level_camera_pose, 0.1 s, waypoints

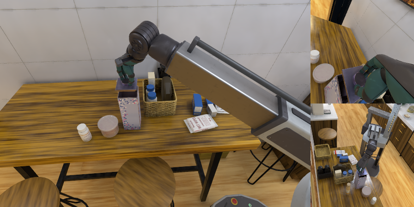R -114 377 529, 1 100 0, -66 0 75, 31, tips 16 26 121, 21 73 123, 4 70 122, -12 67 120, -28 69 108. Camera 1626, 0 69 72, 100 0 0
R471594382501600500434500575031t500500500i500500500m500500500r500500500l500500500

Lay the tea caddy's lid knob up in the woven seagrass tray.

R479592387500600500434500575016t502519494i500488498m500494498
